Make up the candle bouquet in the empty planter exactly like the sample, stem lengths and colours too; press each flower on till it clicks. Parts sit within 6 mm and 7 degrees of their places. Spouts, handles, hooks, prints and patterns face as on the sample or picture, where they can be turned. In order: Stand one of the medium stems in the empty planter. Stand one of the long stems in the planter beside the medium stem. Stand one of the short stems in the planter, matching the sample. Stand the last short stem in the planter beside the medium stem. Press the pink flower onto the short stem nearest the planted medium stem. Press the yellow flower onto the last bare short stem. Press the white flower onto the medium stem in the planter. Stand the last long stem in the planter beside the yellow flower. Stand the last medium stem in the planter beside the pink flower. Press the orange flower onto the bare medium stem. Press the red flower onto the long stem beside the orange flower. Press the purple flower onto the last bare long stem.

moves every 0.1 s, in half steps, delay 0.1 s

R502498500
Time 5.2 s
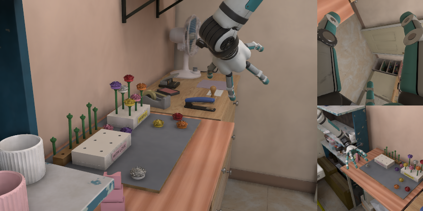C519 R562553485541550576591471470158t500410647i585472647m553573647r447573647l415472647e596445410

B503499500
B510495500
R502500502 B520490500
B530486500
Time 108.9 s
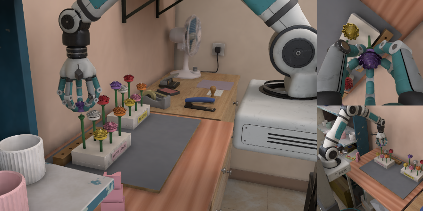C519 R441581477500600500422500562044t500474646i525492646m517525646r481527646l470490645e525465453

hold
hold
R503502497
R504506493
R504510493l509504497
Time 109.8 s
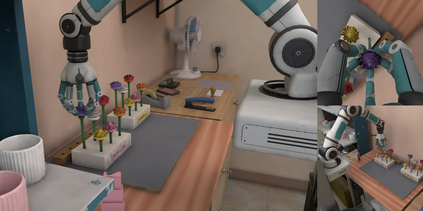C519 R441584476500600500421500562044t500474646i525492646m518525646r481527646l470490646e524466453

R505510507
R505510503
R504512501
hold
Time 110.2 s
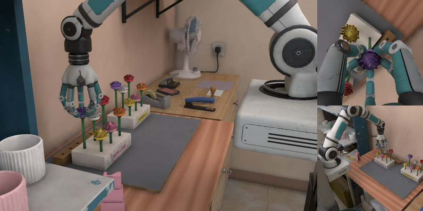C519 R441586477499600500422499562044t500474646i525492645m518525646r481527646l470490646e523467453

hold
Ri493503498r510488494
hold
hold
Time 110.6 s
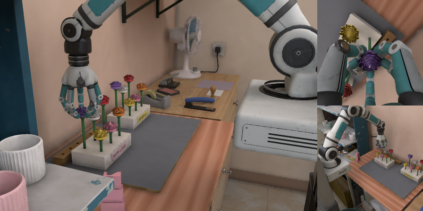C519 R441587477499600500422499562042t500475645i524492645m517524646r481527646l471490645e523467454

R502498498498500502500
R500494498497500503500t500507498i495503498m493493497r507490496l506503498
R500496500t500502499i498501499m497497499r503497499l502501499
Rt500500499i500500499m500500499r500501500l499500500
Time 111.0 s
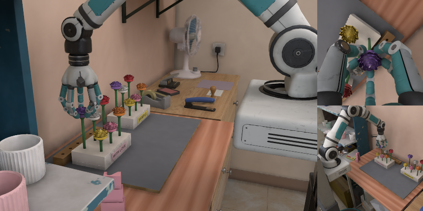C519 R441587477498600499422499562043t500475646i524492646m518524646r481527646l471490645e523467454

Rt500499500m500500499
Rt500499500i501500500m500500499r500500499l499500500
Rt500499500m500501500r500500499
R502498500t500497500i503499500m501502500r498502500l497499500
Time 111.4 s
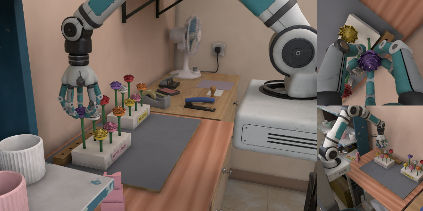C519 R441586477498600499422499562046t500473646i525492646m519525646r480528646l470490646e523467454

Rt500492500i508497500m504506500r496505500l494498500
R502496500t500492501i509497501l494498501
R504480501t500494501m502503501r498502501
R504460501t500497501
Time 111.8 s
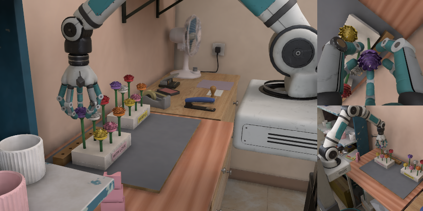C519 R441586477498600499422499562057t500466646i531490646m522529646r477532646l465488646e523467454

R504436501t500498500r501498500l500501500
R506422499l501501500
R520416492r501498500
R539422484i501500500
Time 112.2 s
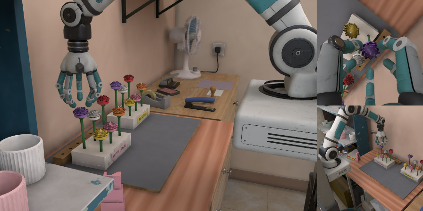C519 R441574476498600499422499562060t500463646i535489647m522530647r477532647l463488647e528462452

R558442479
R567464474
R557480476
R540488485
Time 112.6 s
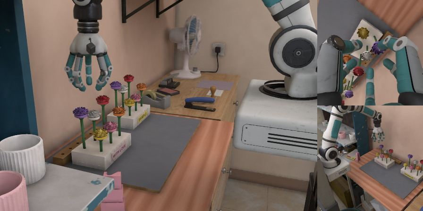C519 R452562472497600499422499562059t500463646i535489647m522530647r478531647l464489646e541453448

R522496495
R508498500
hold
hold
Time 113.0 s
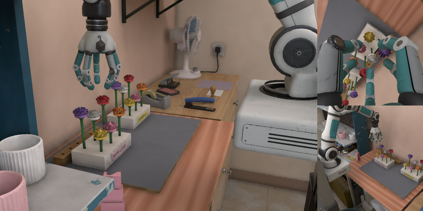C519 R457561470498600499422499562059t500463646i535489647m522530647r478531647l464489646e545450446

hold
R504498501
R504498501
R504498501
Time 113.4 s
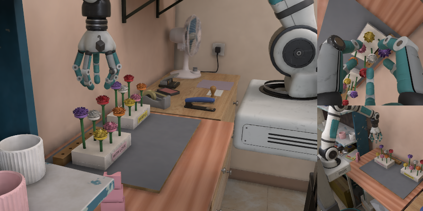C519 R457561470498600499422499562059t500463646i535489647m522530647r478531647l464489646e545450446

hold
R504498501
hold
hold
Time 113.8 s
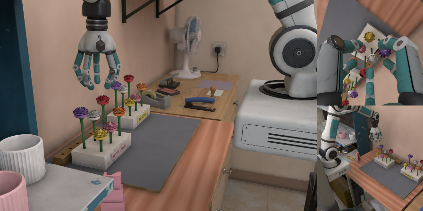C519 R457561470498600499422499562059t500463646i535489647m522530647r478531647l464489646e545450446

done
